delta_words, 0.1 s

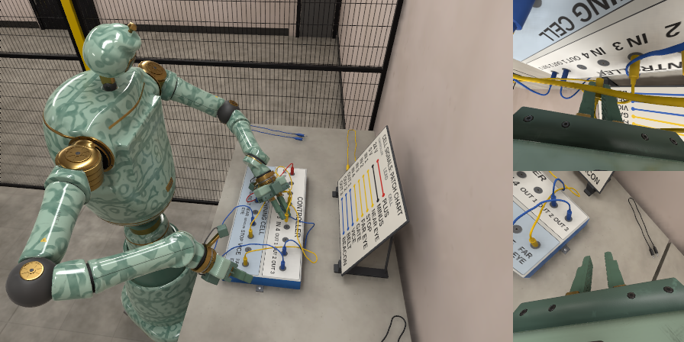R -52 837 519, 70 71 8, 58 -50 -65, 22. L 73 919 803, 45 67 -60, 80 1 60, 12. Base. Camera 1024, -2 67 74, 100 2 0

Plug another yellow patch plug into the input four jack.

R right 0 L right 2 down 5 tipaway 0 close 12 B500500500
